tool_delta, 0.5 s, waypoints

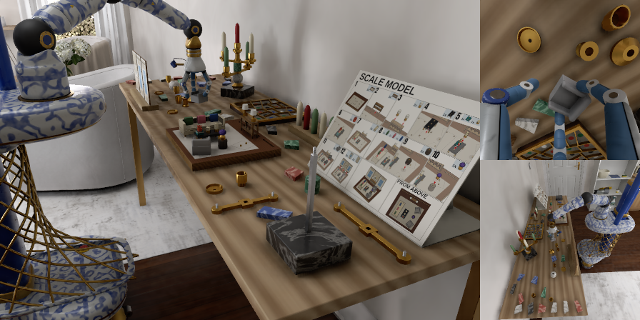R -183 396 1589, 0 100 0, 68 0 73, 64, tips 0 -45 147, 33 19 147, -33 18 147. Base. Camera 1231, 0 40 92, 100 0 0

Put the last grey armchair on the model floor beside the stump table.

R463484466500500514485t500500500i495499499m505499499 B500500500
